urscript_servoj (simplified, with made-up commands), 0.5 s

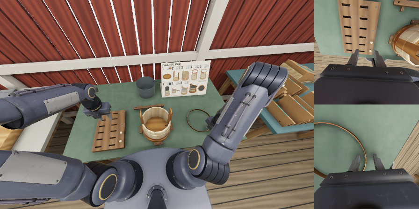R joints 21 37 -32 119 21 14 5, 285 -432 19, 0 0 -100, -94 -34 0, 40. L joints -20 8 -20 119 -21 55 13, 358 244 238, 0 0 -100, 0 -100 0, 45. Torso joints 528. Base. Camera 44 -10 771, 57 -7 -82, -13 -99 0
right: servoj([0.3714, 0.6542, -0.5593, 2.0818, 0.3665, 0.2385, 0.0847])
right: rq_move(163)
left: servoj([-0.3510, 0.1448, -0.3541, 2.0733, -0.3654, 0.9616, 0.2192])
left: rq_move(150)
set_torso([0.528])
set_base([0.000, 0.000, 0.0000])

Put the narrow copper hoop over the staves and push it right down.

right: servoj([0.3754, 0.6566, -0.5543, 2.0815, 0.3683, 0.2346, 0.0838])
right: rq_move(255)
set_base([0.000, 0.000, 0.0001])
